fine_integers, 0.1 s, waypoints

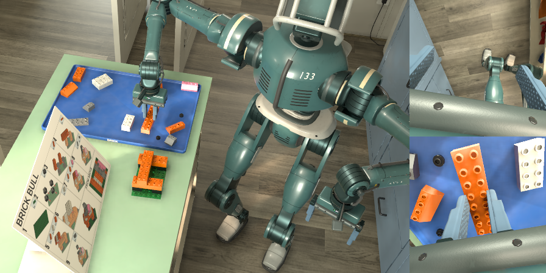R 286 -401 61, 0 -1 -100, 38 -92 1, 25. L 441 329 220, 0 0 -100, 0 -100 0, 110. Base. Camera 1268 391 1335, -59 -34 -74, -56 82 8
28559,-40126,6103,30744,6125,-49,2459,44080,32894,22034,31412,24,-1,11000,0,0,0

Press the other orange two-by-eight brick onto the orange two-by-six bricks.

30684,-38204,9703,30746,6130,-71,48,44081,32904,22021,31410,24,-2,11000,-5,5,4
